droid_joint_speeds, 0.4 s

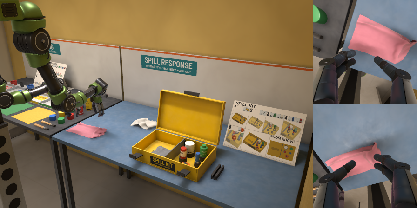R joints -8 15 80 37 -78 111, 581 -86 959, 3 0 -100, -27 -96 -1, 42, tips 0 -30 145, 12 29 147, -12 29 147. L joints -15 -1 99 33 -73 118, 484 59 954, 8 0 -100, 30 -95 2, 42, tips 0 30 145, 12 -29 147, -12 -29 146. Torso joints 797. Base. Camera -692 -1367 1736, 78 49 -38, 53 -85 -1

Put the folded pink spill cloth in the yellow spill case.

[-0.10, 0.44, -0.94, 0.12, 0.18, -0.54, 0.66, 0.000, 0.000, 0.000, 0.000, 0.000, 0.000, 0.000, 0.000, 0.000, -0.21, 0.25, -0.64, 0.15, 0.06, -0.40, 0.66, 0.000, 0.000, 0.000, 0.000, 0.000, 0.000, 0.000, 0.000, 0.000, 0.000, 0.000, 0.000, 0.000]
